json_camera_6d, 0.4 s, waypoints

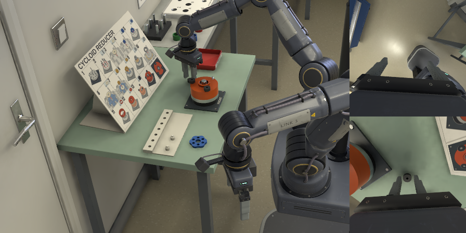R 61 -159 2101, 9 79 61, -69 -39 61, 34. L 159 205 1331, 9 79 61, -19 -59 79, 110. Base. Camera 1186, -9 -79 -61
{"right": {"position": [0.061, -0.159, 2.101], "rotation": [-0.714, 0.477, -0.513, -0.694, -0.387, 0.607], "gripper": 0.034}, "left": {"position": [0.159, 0.205, 1.331], "rotation": [-0.978, 0.186, -0.094, -0.187, -0.589, 0.786], "gripper": 0.110}, "base": [0.000, 0.000, 0.000]}

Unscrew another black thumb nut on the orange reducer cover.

{"right": {"position": [0.053, -0.223, 2.034], "rotation": [-0.844, 0.385, -0.373, -0.528, -0.477, 0.702], "gripper": 0.034}, "left": {"position": [0.159, 0.205, 1.331], "rotation": [-0.978, 0.185, -0.095, -0.187, -0.590, 0.786], "gripper": 0.110}, "base": [0.000, 0.000, 0.000]}
